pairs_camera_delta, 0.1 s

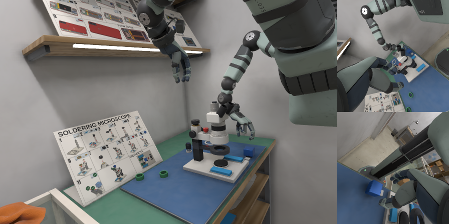R 360 112 888, 12 98 17, 51 9 -86, 56, tips 12 5 104, 20 73 105, 5 74 105, -8 34 55. L 41 -103 584, 11 98 18, -58 21 -79, 30, tips 12 -18 105, 20 -60 105, 5 -61 105, -9 -34 55. Base. Camera 420, -11 -98 -18

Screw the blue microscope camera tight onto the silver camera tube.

R: position x=+2 y=+3 z=+0 rotation rx=-0.1 ry=-1.6 rz=-0.1 thumb thumb_x=+0 thumb_y=+0 thumb_z=+0 index index_x=+0 index_y=+0 index_z=+0 middle middle_x=+0 middle_y=+0 middle_z=+0 ring ring_x=+0 ring_y=+0 ring_z=+0 | L: position x=+1 y=+0 z=+0 grip=+1 thumb thumb_x=+0 thumb_y=+0 thumb_z=+0 index index_x=+0 index_y=+0 index_z=+0 middle middle_x=+0 middle_y=+0 middle_z=+0 ring ring_x=+0 ring_y=+0 ring_z=+0 | base forward=+0 left=+0 turn_left=+0.0
